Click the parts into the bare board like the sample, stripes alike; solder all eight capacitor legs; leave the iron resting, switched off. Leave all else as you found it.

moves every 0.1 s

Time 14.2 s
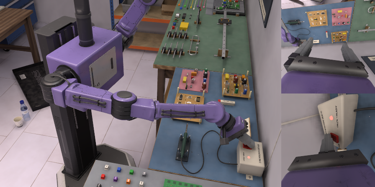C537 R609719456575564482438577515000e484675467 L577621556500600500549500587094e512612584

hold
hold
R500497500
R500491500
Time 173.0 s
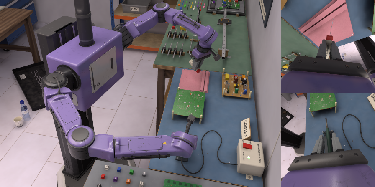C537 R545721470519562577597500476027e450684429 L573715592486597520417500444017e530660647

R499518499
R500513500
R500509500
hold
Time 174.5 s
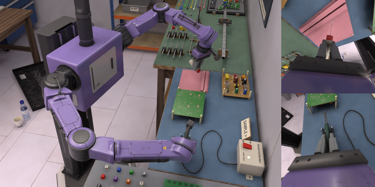C537 R545726470519562576597500476014e450686429 L573715592486597520417500444017e530660647

R499479505498503501500 L499500499
R498476510496506502500 L497499496
R497477516493509504500 L494499490
R496479521490513505500 L488498479
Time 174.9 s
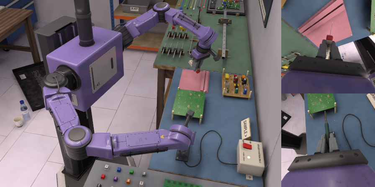C537 R544718473522567571595502469014e448682427 L572715590486597520417500444017e530659647

R495483525488515506500 L482498468
R495484527488517507500 L476497458
R495485528488517507500 L473497451499500500500
R495485528487517507500 L471496448e515484470
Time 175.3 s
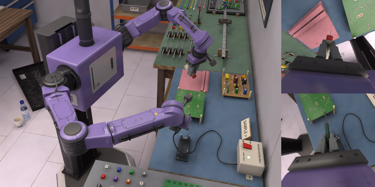C537 R542713483529578555587503450014e447676426 L564714575487597521417501444017e534654640

R494485528487517507500 L470497447
R493486530488516507500 L470496447
R492487532489515507500e518480511 L470497447
R492490536491511505500e520484513 L472497449499501500500
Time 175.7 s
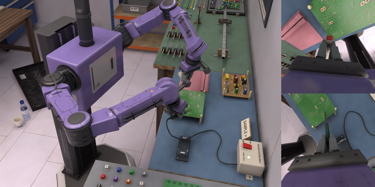C537 R540708493531588537576501435014e451668428 L554713557487597520417501444017e539648628

R491494539494508504500e520486514 L474499453
R492499538497505502500e517491512 L479503463
R493504533 L485507473
R495508523 L491511484
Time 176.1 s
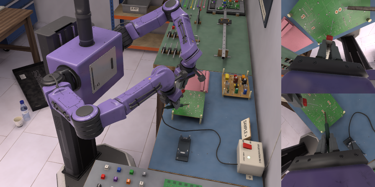C537 R538708506531590532572500430014e457664433 L547715545487597520417500445017e541644616

R497509514 L496513492
R499508506 L499511498
R500506502 L500507500
hold
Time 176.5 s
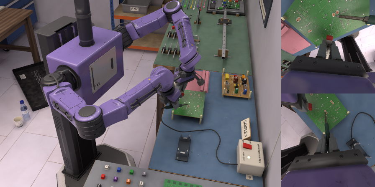C537 R537711508530590532572500430014e459665434 L546718544487597520417500444017e542646614

L500501500
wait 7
R500503501
R501506502499499500500 L500500500
R501507502 L501504499
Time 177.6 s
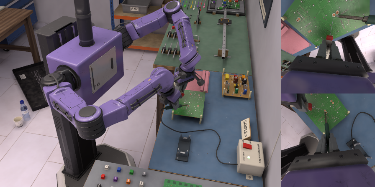C537 R537712508530590532572500430014e459666434 L546718543487597520417500444017e543646614

R501505501 L502507497
R500503500 L502508497
L502505498
hold
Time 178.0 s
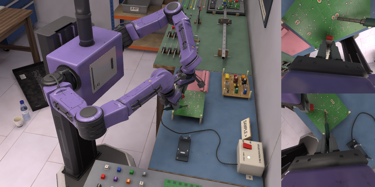C537 R538713509531590532572500431014e459666434 L547720543487597520417500445017e543647613

hold
hold
hold
L500501500
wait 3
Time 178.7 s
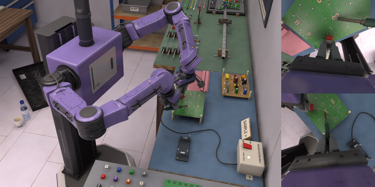C537 R537713509531590532572500431014e459666434 L547721543487597519417500444017e543647613

hold
hold
hold
hold
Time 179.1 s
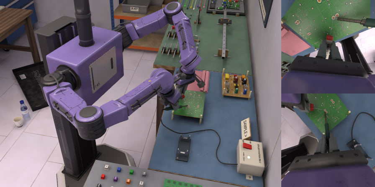C537 R537713509531590532572500431014e459666434 L547721543487597519417500444017e543647613

hold
hold
hold
hold
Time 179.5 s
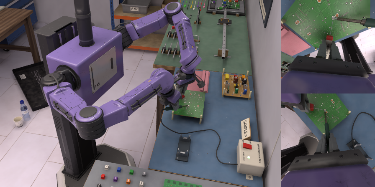C537 R537713509531590532572500431014e459666434 L547721543487597519417500444017e543647613

hold
hold
hold
L500497502
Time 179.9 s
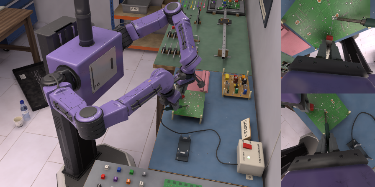C537 R537713509531590532572500431014e459666434 L547721543487597519417500444017e543647613

L499494503
R499497499
R498494497 L499496500
R497493493 L498499495
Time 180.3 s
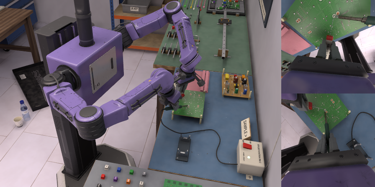C537 R537712508530590531572500431014e459666434 L547719543487597520417500444017e543646613

R497496490 L497499491
R499501492
R501504497 L499500495
R502505501 L501502498
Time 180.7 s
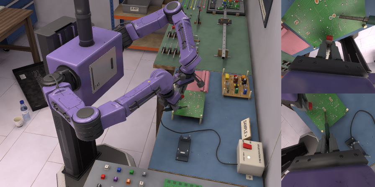C537 R537712506530590531572500431014e458666433 L546719541487597520417500444017e543646611

R501504502 L502505498
L501505498
L500505498
hold
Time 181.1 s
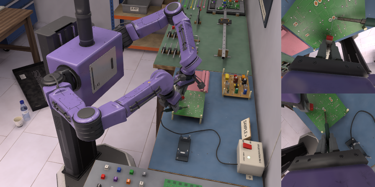C537 R537713506531590532572500431014e458666433 L546720540487597520417500444017e543646610

hold
hold
hold
hold
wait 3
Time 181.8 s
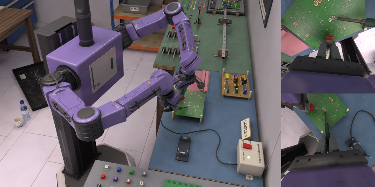C537 R537713506531590531572500431014e458666433 L546721540487597519417500444017e543646610

hold
hold
hold
hold
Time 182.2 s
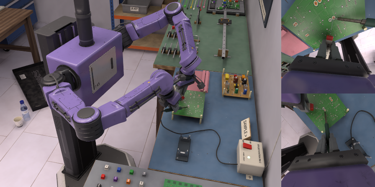C537 R537713506531590531572500431014e458666433 L546721540487597519417500444017e543646610

hold
hold
hold
hold
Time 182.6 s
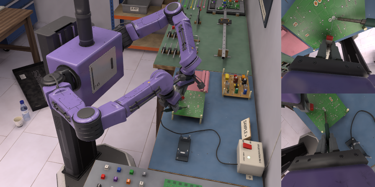C537 R537713506531590532572500431014e458666433 L546721540487597519417500444017e543646610

hold
hold
hold
L500497501
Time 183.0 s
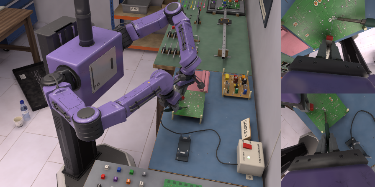C537 R537713506531590532572500431014e458666433 L546721540487597519417500444017e543646610

L499494502
R499497499 L499494502
R499494498 L500496502
R504493499 L505499502e501504501
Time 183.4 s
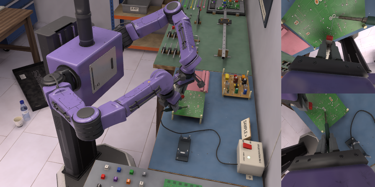C537 R537712506530590531572500431014e457666433 L546719541487597520417500444017e543646611

R511496501 L512499503
R521499504 L521500504
R528500505 L528500506
R527500505 L527500506
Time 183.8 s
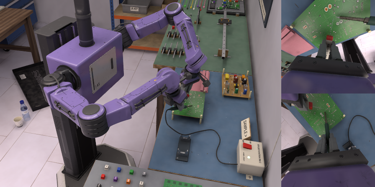C537 R544711507530590531572500431014e462665436 L553719542486597520417500444017e543647612

R522500504500501500500 L522500505
R513502503 L512500502
R507504503 L505500500
R503505502 L501502498
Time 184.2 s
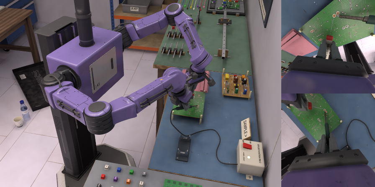C537 R549712508530590531572500430014e466666439 L558719543487597520417500444017e544648612

R501504502 L501504497
L502505498
L501504499
hold
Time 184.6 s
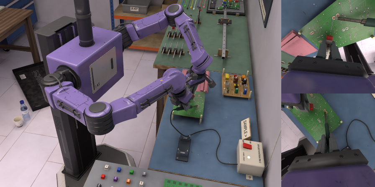C537 R549713508530590531572500430014e466666439 L558721542487597520417500444017e544649611

L500501500
hold
hold
hold
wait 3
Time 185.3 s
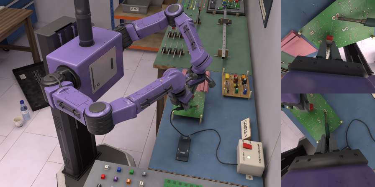C537 R549713508531590531572500430014e466666439 L558721542487597519417500444017e544649611

hold
hold
hold
hold
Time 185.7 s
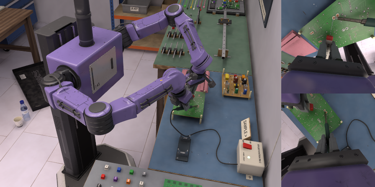C537 R549713508531590531572500430014e466666439 L558721542487597519417500444017e544649611

hold
hold
hold
hold
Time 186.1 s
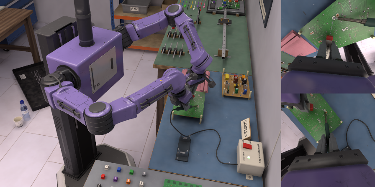C537 R549713508531590531572500430014e466666439 L558721542487597519417500444017e544649611

hold
hold
hold
L499497501
R500500499 L498494502
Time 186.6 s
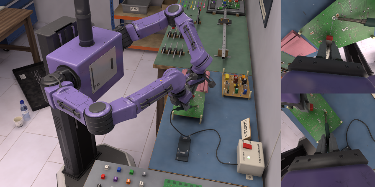C537 R549713508531590531572500430014e466666439 L558720543487597520417500444017e544649611

R499497498
R498494497 L499496500
R497494493 L498499496
R497496491 L497499492
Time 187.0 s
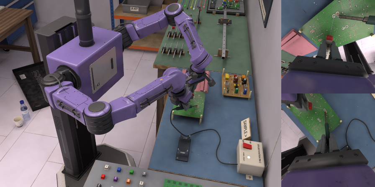C537 R548712507530590531572500430014e465665439 L558719543487597520417500444017e544648611

R498501493 L497500492
R500504497
R501505501 L501502497
R502504502 L502505498
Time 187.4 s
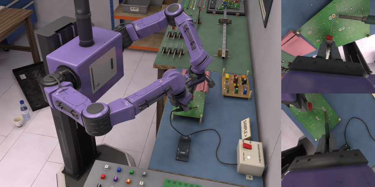C537 R548713505530590531572500430014e464666438 L557719540487597520417500444017e544648609

R501502501 L502506498
hold
L500502499
hold
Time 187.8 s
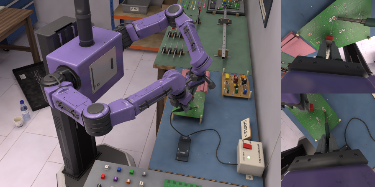C537 R548713506530590532572500430014e465666438 L558721540487597520417500444017e544648608

hold
hold
hold
hold
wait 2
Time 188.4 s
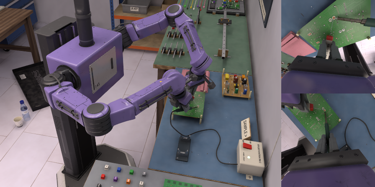C537 R548713506531590531572500430014e465666438 L558721540487597519417500444017e544648608

hold
hold
hold
hold
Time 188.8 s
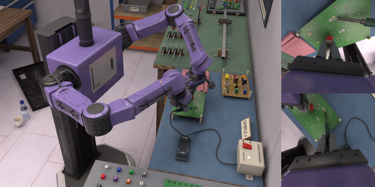C537 R548713506531590531572500430014e465666438 L558721540487597519417500444017e544648608

hold
hold
hold
hold
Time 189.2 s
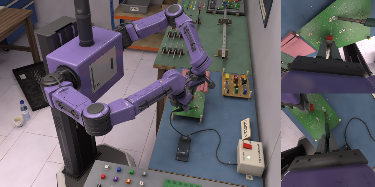C537 R548713506531590531572500430014e465666438 L558721540487597519417500444017e544648608

hold
hold
hold
L499497501
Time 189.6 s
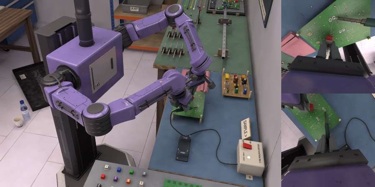C537 R548713506531590531572500430014e465666438 L558721540487597519417500444017e544648608

L499494502
R499497498 L499494502
R498494499 L499496502
R499493505 L501499508
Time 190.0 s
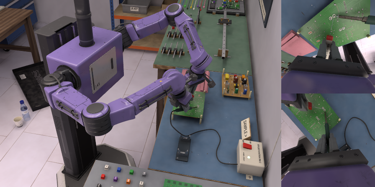C537 R548712505530590531572500430014e464666438 L557719541487597520417500444017e544647609

R502496515 L503499516
R506498528 L506500528e497506526
R508499538 L508500538e495509534
R510499543 L510500544
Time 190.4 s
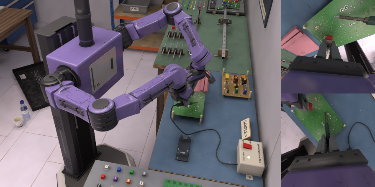C537 R550711515530590531572500430014e469665442 L559719550487597519417500444017e543649617

R509500543 L510500544
R508500536 L508499537
R505500528 L505500528
R503499516 L503499516501500500500
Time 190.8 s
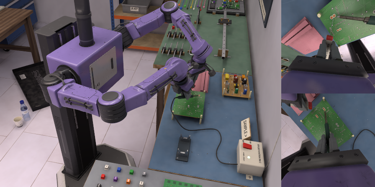C537 R553711527530590531572500430014e476664451 L562719563487597519417500444017e540652629

R502500507
R501502502
R502505502 L500500499
R501505502 L501502498
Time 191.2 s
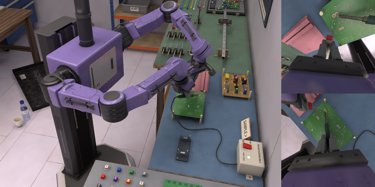C537 R553712529530590531572500430014e477665453 L562719564487597520417500444017e539652630

R501504502 L502505498
L502505498
L501504498
L500502499
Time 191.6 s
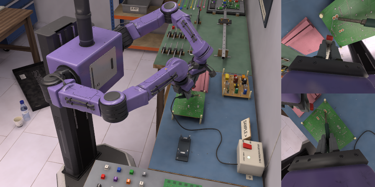C537 R554713529530590532572500430014e477665453 L563720563487597520417500444017e540652629

hold
hold
hold
hold
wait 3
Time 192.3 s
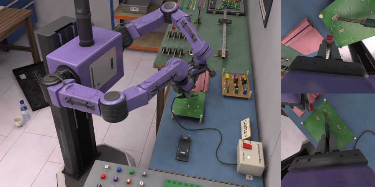C537 R554713529530590531572500430014e477665453 L563721563487597520417500444017e540652629

hold
hold
hold
hold
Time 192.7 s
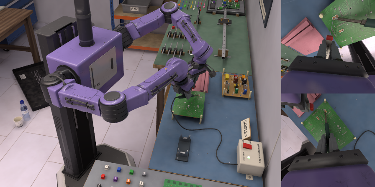C537 R554713529530590531572500430014e477665453 L563721563487597520417500444017e540652629

hold
hold
hold
hold
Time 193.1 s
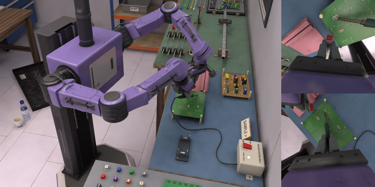C537 R554713529530590531572500430014e477665453 L563721563487597520417500444017e540652629

hold
hold
hold
L498497501
L497494502
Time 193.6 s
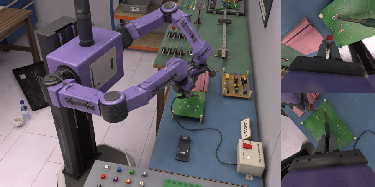C537 R554713529530590531572500430014e477665453 L563720563487597520417500444017e540652629

R499497498 L498494502
R498494497499499500500 L499496501
R497493494 L499499497
R497496492 L498499494
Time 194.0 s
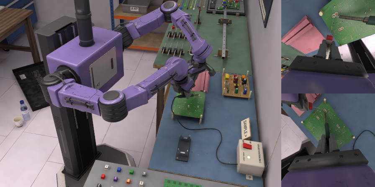C537 R553711528530590531572499431014e476664452 L562719563486597520417500444017e539652629

R499501494 L498500494
R501505498 L499500496
R501506501 L501502498
R501505502 L502504498
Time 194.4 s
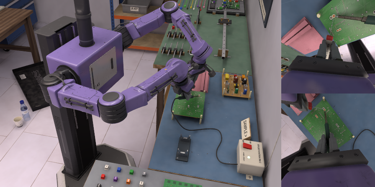C537 R553713527530590531572500431014e476665451 L562719562487597520417500444017e540651628

L502505498
L500504498
L500503499
hold
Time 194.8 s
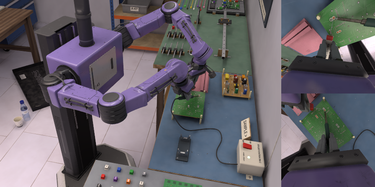C537 R553713527530590531572500431014e476665451 L562721561487597520417500444017e540652627

hold
hold
hold
hold
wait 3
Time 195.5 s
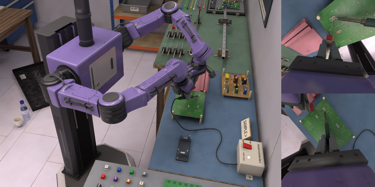C537 R553713527531590531572500431014e476665451 L562721561487597520417500444017e540652627

hold
hold
hold
hold
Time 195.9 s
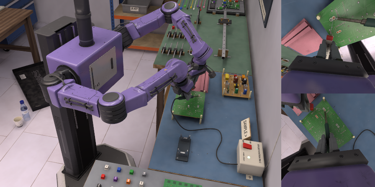C537 R553713527531590531572500431014e476665451 L562721561487597520417500444017e540652627

hold
hold
hold
hold
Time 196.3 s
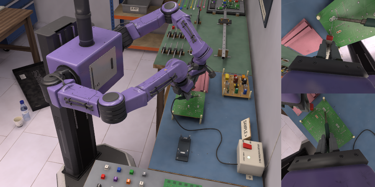C537 R553713527531590531572500431014e476665451 L562721561487597520417500444017e540652627

hold
hold
L499497501
R500500500 L499494502
R499497499 L499494502
